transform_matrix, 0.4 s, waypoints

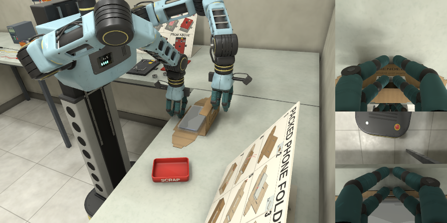R 314 94 16, -6 -1 -100, -13 99 0, 3, tips 19 -10 131, 19 10 131, -19 10 131, -19 -10 131. L 494 118 87, -2 -1 -100, 13 -99 0, 4, tips 19 10 131, 19 -11 131, -19 -11 131, -19 10 131. Base. Camera 787 -584 572, -51 66 -55, 83 55 -10
right matrix: -0.989 -0.133 -0.057 0.314 -0.133 0.991 -0.008 0.094 0.058 0.000 -0.998 0.016; gripper: 0.003; thumb: 0.019 -0.010 0.131; index: 0.019 0.010 0.131; middle: -0.019 0.010 0.131; ring: -0.019 -0.010 0.131
left matrix: 0.991 0.135 -0.022 0.494 0.135 -0.991 -0.008 0.118 -0.023 0.005 -1.000 0.087; gripper: 0.004; thumb: 0.019 0.010 0.131; index: 0.019 -0.011 0.131; middle: -0.019 -0.011 0.131; ring: -0.019 0.010 0.131
base: 0.000 0.000 0.000

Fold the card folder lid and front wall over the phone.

right matrix: -0.989 -0.133 -0.057 0.315 -0.133 0.991 -0.007 0.094 0.058 0.000 -0.998 0.016; gripper: 0.004; index: 0.019 0.010 0.132; middle: -0.019 0.012 0.132; ring: -0.019 -0.012 0.131
left matrix: 0.990 0.135 0.035 0.495 0.135 -0.991 0.000 0.118 0.034 0.005 -0.999 0.017; gripper: 0.005; middle: -0.019 -0.012 0.132
